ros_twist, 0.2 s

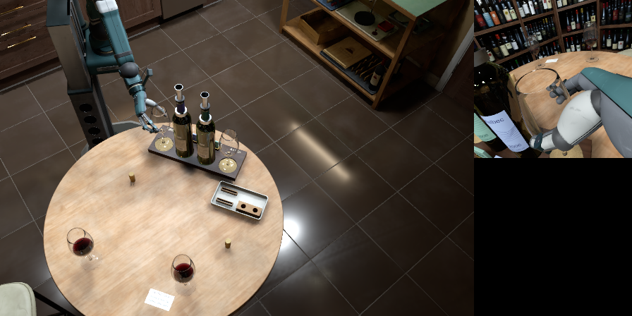R 253 -563 168, 70 -43 -57, -53 -85 0, 70, tips 15 8 124, 21 94 128, 4 91 125. Base. Camera 258 -1675 1451, 16 56 -81, 98 -22 4

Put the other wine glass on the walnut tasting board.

twist: {linear: {x: 0.001, y: 0.005, z: -0.023}, angular: {x: 0.00, y: 0.00, z: 0.00}}
gripper: {position: 0.055}
thumb: {thumb_x: 0.000, thumb_y: 0.000, thumb_z: 0.000}
index: {index_x: 0.000, index_y: 0.000, index_z: 0.000}
middle: {middle_x: 0.000, middle_y: 0.000, middle_z: 0.000}
cmd_vel: {linear: {x: 0.000, y: 0.000}, angular: {z: 0.00}}
